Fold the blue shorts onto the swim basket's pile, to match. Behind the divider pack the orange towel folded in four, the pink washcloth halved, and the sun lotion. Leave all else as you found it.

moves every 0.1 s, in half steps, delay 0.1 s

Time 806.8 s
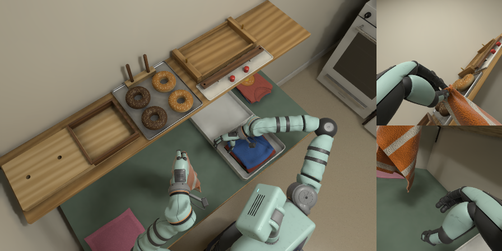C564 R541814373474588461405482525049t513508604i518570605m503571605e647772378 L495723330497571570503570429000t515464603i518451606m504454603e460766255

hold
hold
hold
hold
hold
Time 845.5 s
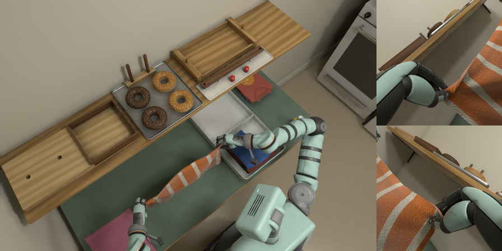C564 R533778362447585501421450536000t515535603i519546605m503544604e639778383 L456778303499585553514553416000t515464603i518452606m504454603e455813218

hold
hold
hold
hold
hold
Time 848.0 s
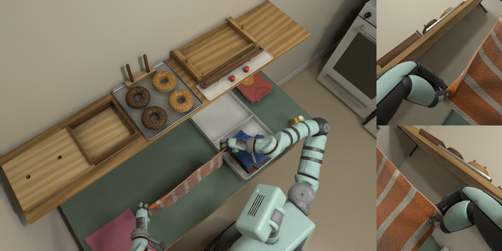C564 R538786361452587506420453537000t515535603i519546605m503544604e643778382 L458785299501586552514551415000t515464603i518452606m504454603e457820215

R482524529 L480524530498496501500
R473526539502504499500 L475526538499496503500
R473526539502504499500 L473524539
R475524538502504499500 L474524536501496502500
R474524536504506499500 L476524535501496502500e499524534
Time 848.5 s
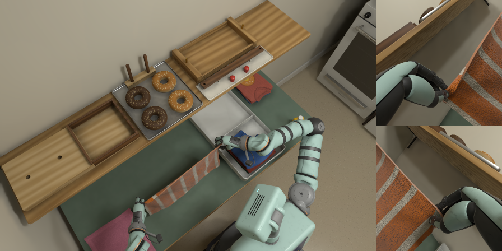C564 R532793370453588509420454538000t515535603i519546605m503544604e638784385 L451793308499586550516550415000t515464603i518452606m504454603e456825222

R475526533 L476524535501496502500e499524536
R476526535502504499500 L476524535499496503500e501522534
R476524535502504499500 L476524535499496503500
R478526535502504499500 L476524535500496500500
R478526535502504499500 L477524533500496500500
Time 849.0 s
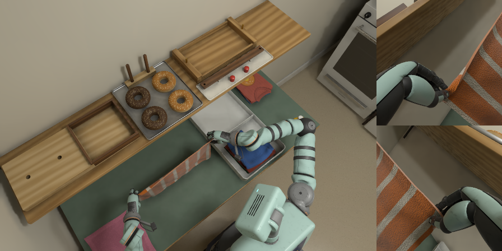C564 R524801380455588513421454541000t515535603i519546605m503544604e632790387 L444801318496587550518549415000t515464603i518452606m504454603e456830231

R475524533502504499500 L477526533
R475526533502504499500 L476526535499496503500
R478526535502504499500 L476524535
R478526535502504499500 L477524533501496502500e508520537
R475526533502504499500 L477524533501496502500e509520539
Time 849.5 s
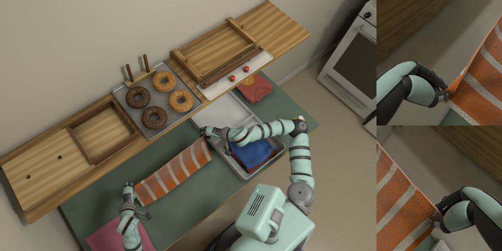C564 R517808389457589515422455543000t515535603i519546605m503544604e626795389 L437808327495587549520549415000t515464603i518452605m504454603e457833237

R475524533502504499500 L478524535498496501500e508514537
R475524533502504499500 L476522535
R477522533500504500500 L476522535501496502500
R478522535501504497500 L477522533501496502500
R476522535 L477522533498496501500
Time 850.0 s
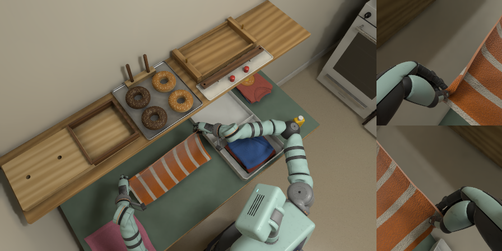C564 R509817400459589517423456546000t515535603i519546605m503544604e618801389 L429817338492587548523548415000t515464603i518452605m504454604e459837248

R475524533502504499500 L475522533499496503500
R477524533 L476522535501496502500
R478522535502504499500 L476522535500496500500
R475522533502504499500 L478522535498496501500
R477520531502504499500 L478520530
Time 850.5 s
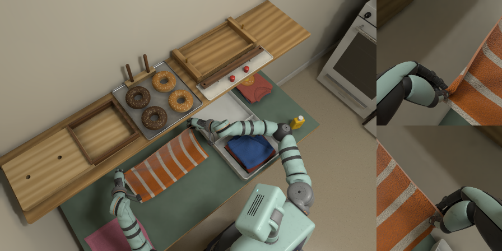C564 R502825410461590520424456547000t515535603i519546605m503544604e610805389 L421824348491588546526547416000t515464603i518452605m504454604e460837257

R489512518 L489510516501498502500
R499500504 L497500505
hold
hold
L503496497
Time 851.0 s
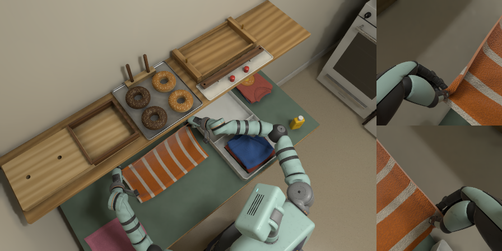C564 R499827413461590521424456548000t515535603i519546605m503544604e608806388 L418827352490588546526547416000t515464603i518452605m504454604e461837259

hold
hold
hold
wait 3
R496500508501502502500 L494498508503498501500
R490502516501504504500e482502497 L485500520504496501500
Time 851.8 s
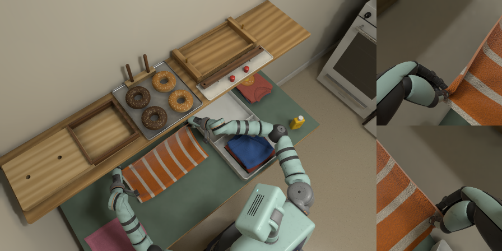C564 R499827413461590521424456548000t515535603i519546605m503544604e607807388 L418827352489588546526547416000t515464603i518452605m504454604e461837259

R487504519503504503500 L482504523503494501500
R487502519504504505500 L482502521503494503500
R487502517504506505500 L484502520505494503500
R489502516503506503500 L486500521505496503500
R489502518503504503500 L484500520505496503500
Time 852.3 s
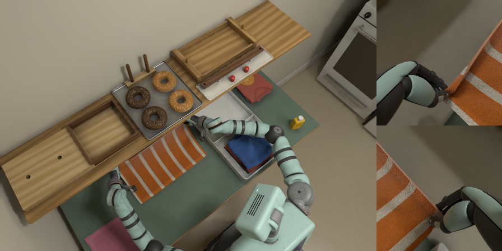C564 R494829419459588525428452551000t515535603i519546605m503544604e602808387 L413829358486586549530551419000t515464603i519452605m504454604e462835265

R489502516504504505500 L485502518505494503500
R494500508 L491500511
R501498502
hold
hold
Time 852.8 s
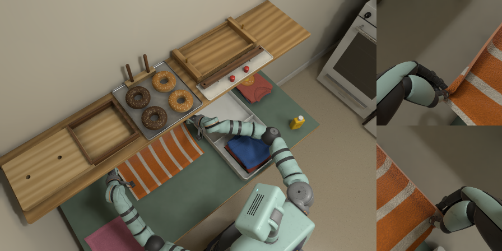C564 R492830422458586527430450551000t515535603i519546605m503544604e600810386 L409830362484585551531553421000t515464603i519452605m504454604e463834268

hold
hold
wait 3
R512502485502502499500 L514504485501498502500
R522510470 L523512473501496504500e510536478
R526514464504502501500 L525512468501496504500e511540475
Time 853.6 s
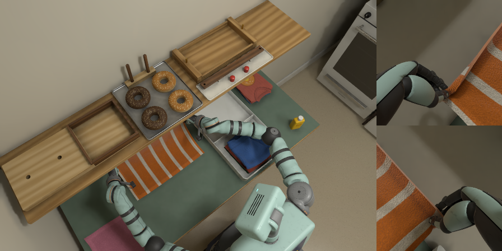C564 R493830421458586528431450552000t515535603i519546605m503544604e601810387 L410831361483585551532553422000t515464603i519452605m504454604e463836266

R527514466504502501500 L527514468499496504500e512536473
R527516466502502499500 L529518465
R528518463 L528518463
R527520461 L528520463
R528520463 L530520463
